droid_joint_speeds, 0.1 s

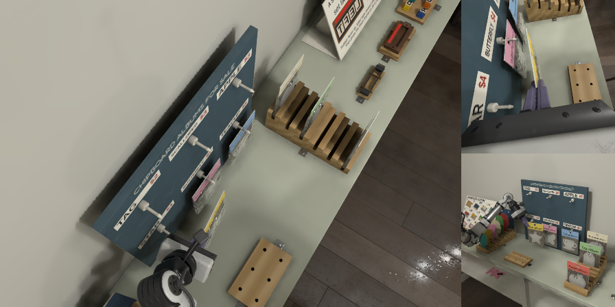R joints -59 53 49 92 -83 -102 -129, 779 102 193, 20 -61 -77, -95 -31 0, 2. Torso joints 686. Base. Camera 606 187 1162, 26 -27 -93, -73 -69 0

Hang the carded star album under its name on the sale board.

[-0.29, 0.04, 0.00, -0.31, -0.06, -0.04, 0.41, 1.00, 0.002, 0.000, 0.000, 0.00]
